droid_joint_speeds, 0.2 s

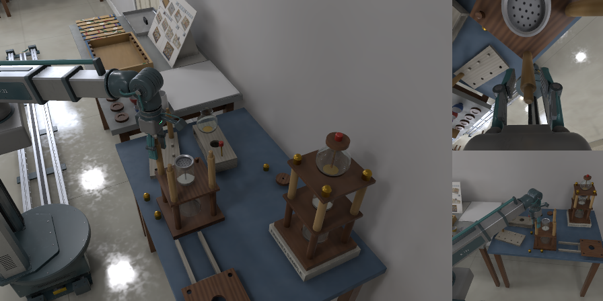R joints 47 101 105 106 -1 -100 1, 503 -482 253, -1 -1 -100, -73 -68 1, 42. Torso joints 587. Camera 297 -1339 1011, 34 66 -67, 89 -46 -1

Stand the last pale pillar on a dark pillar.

[-0.01, 0.25, 0.021, 0.021, 0.00, -0.25, 0.00, 0.57, 0.000]
